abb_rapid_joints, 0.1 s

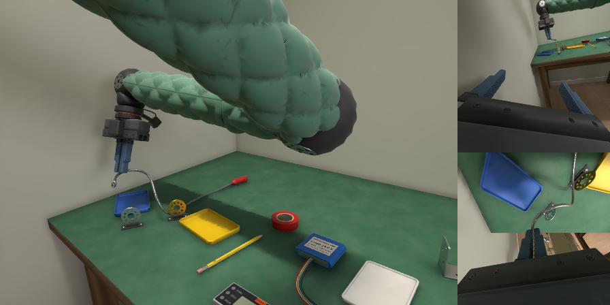R joints 38 49 -47 102 81 -101 79, 676 -297 930, -30 23 -92, -60 -80 0, 5. L joints -28 56 -29 132 50 12 131, 408 173 908, 69 -72 -7, -67 -60 -43, 110. Torso joints 825. Camera -65 -431 1171, 94 -18 -29, -20 -98 -5
T_ROB_R: MoveAbsJ [38.4,48.8,-46.7,101.7,81.2,-100.6,78.6], vmax, fine, tool0;
T_ROB_R: g_MoveTo 4.5;
T_ROB_L: MoveAbsJ [-28.3,56.4,-28.9,131.7,49.8,11.6,130.6], vmax, fine, tool0;
T_ROB_L: g_MoveTo 110.0;
Set_torso [824.6];

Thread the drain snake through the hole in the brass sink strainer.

T_ROB_R: MoveAbsJ [38.5,46.4,-48.9,97.0,78.2,-99.6,72.2], vmax, fine, tool0;
T_ROB_R: g_MoveTo 0.2;
T_ROB_L: MoveAbsJ [-28.3,56.5,-28.9,131.7,49.7,11.6,130.6], vmax, fine, tool0;
